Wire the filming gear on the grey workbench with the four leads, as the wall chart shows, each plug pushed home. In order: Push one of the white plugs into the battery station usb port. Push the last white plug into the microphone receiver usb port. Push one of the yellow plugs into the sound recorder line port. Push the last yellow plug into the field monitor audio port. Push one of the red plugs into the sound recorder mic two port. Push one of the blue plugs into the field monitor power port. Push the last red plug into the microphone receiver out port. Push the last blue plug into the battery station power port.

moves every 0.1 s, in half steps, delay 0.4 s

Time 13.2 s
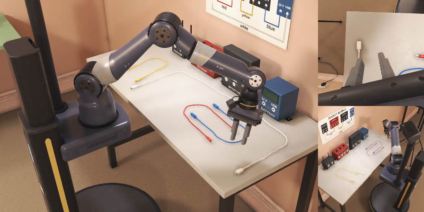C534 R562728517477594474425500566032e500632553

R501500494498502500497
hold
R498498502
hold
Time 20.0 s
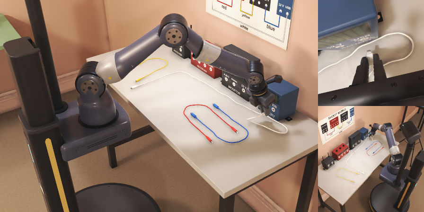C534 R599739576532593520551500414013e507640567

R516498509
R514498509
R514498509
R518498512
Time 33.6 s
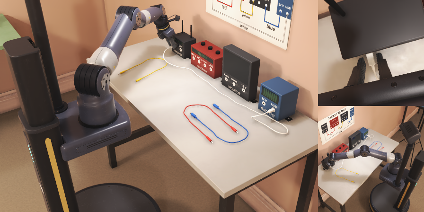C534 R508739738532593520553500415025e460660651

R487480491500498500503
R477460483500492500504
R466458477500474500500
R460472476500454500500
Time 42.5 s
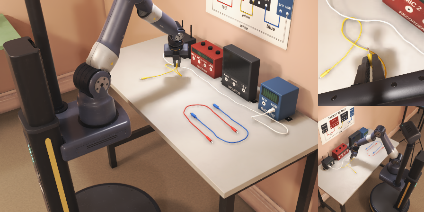C534 R516733673507593537598501480008e470616610

R564500478498562500500
R566510485500558500500
R565522491500548500500
R549530500500530498500
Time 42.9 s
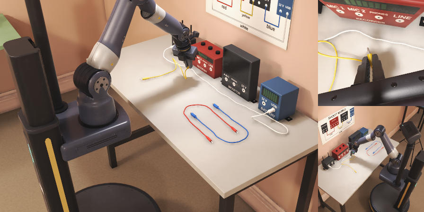C534 R531733668523593529579500438008e473618610

R529528506
R513518507
R502504500502500500500
hold
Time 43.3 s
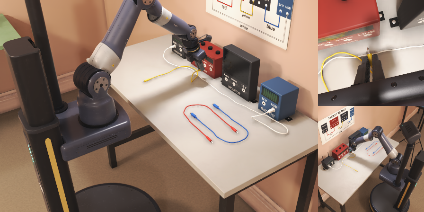C534 R544737666532593520553500415008e478624614

R498498498
hold
hold
hold
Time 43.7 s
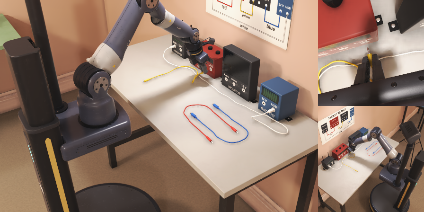C534 R546740667532593520552500415008e480626615

R505496503
R513496509
R514496509
R514498509498500500500
R516496509
R516498509
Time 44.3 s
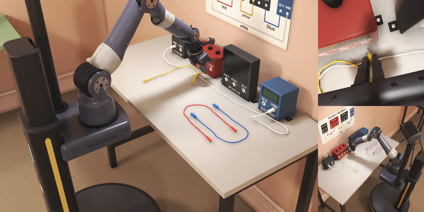C534 R546739668532593520552500415008e481627615

R518498510
R520498510502500498500
R518498510
hold
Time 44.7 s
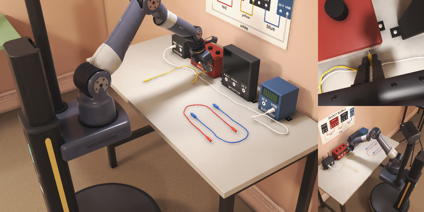C534 R550739670531593519552499415008e482630617

R504498501
R498498498
R497498495
hold
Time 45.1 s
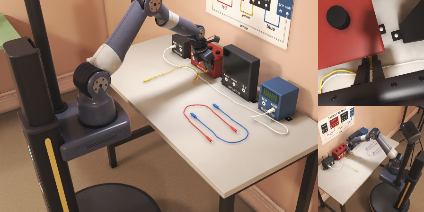C534 R551739671530594518552500415008e483631617

hold
R496498497500502500514
hold
R498496498500500500500
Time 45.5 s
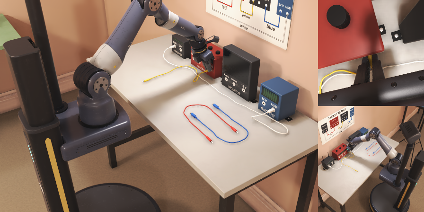C534 R551739671532593519552500415008e483630617

hold
hold
hold
R489480492500498500505
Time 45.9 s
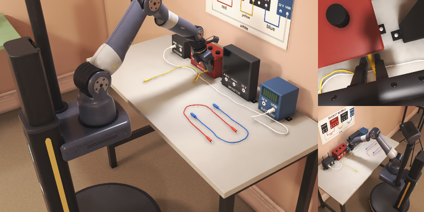C534 R551739671532593519552500414022e482630617

R476460489500492500508
R463458492500472500500
R453472499500452500500
R451486502502444500500
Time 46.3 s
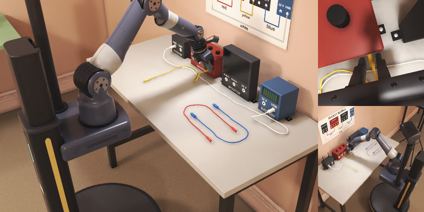C534 R550739670532593519552500415022e482630617

R450496504502440500500
R452500505502436500500
R452500505502436500500
R450500504502436500500
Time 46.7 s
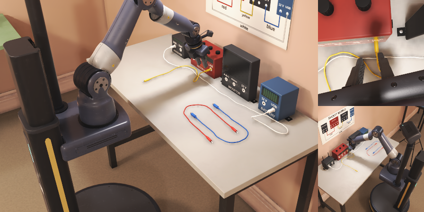C534 R540731670525593528576500434030e477622611

R450500504500436500500
R450500504500434500500
R448500504502434500500
R449500502502436500500
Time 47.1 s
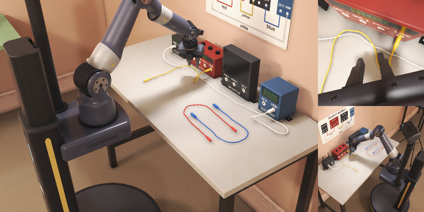C534 R531732671511592537596500471030e476620610

R451500500502438500500
R451500500502436500500
R451500500502436500500
R451500498502436502500
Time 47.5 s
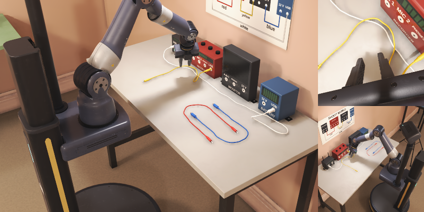C534 R519732673490592538597500525030e477621610

R451500498500436502500
R451500498500436500500
R452500496502436500500
R454500495502438502500
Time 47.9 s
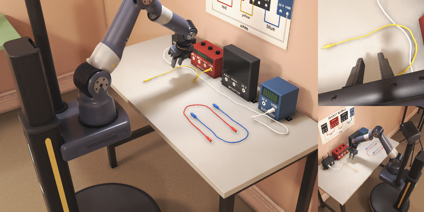C534 R508732673473592530574500567030e477622613

R454500497500438502500
R456500497500438502500
R456500495500438502500
R458500496500436502500
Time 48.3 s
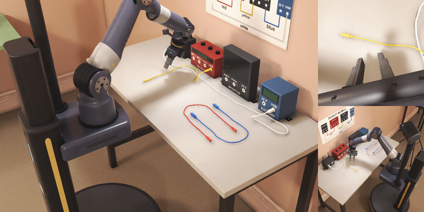C534 R498733673461591514533500594030e475625618

R458500496500438502500
R462500496500442500500
R466500495500448500500
R474500497500460502500
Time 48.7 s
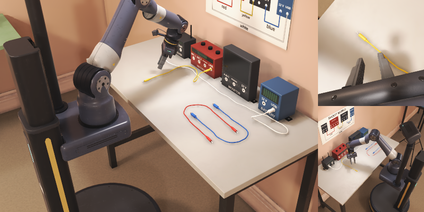C534 R488733673458591494486500599030e471627624

R484498497500474502500
R491498496500488500500
R496498497
R500498498502500500500
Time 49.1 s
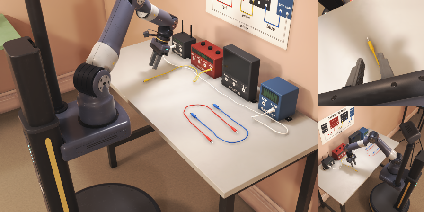C534 R481733673463590478449500586030e466628629

hold
R500498498500500500500
R499502496
R489516492
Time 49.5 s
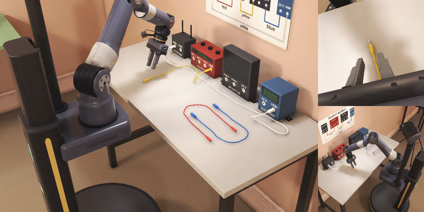C534 R480733673465590476444500583030e465628629

R482534486
R477548483500498498500
R475552483
R480544486
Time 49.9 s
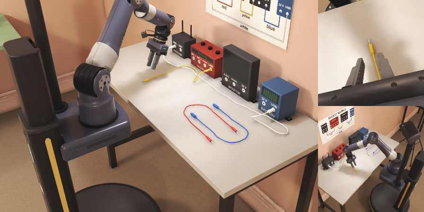C534 R479735672465590476444500583030e465628630

R488534489
R495522493
R499510496
R500502498
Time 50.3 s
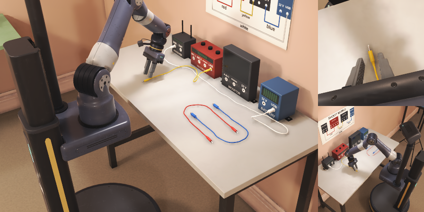C534 R475745669466591476443501582030e465630632

hold
R500498498500498500470
hold
hold
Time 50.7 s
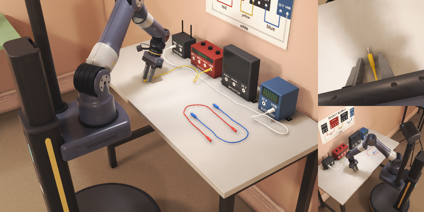C534 R474749669466591476443501582030e465633633

hold
hold
hold
hold
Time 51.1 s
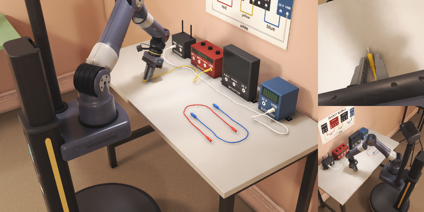C534 R474749669466591475443501582009e465633633

hold
R498476498
R500450498500502500500
R507426495500510500500
R516418491500522500500
R531442488500540500500
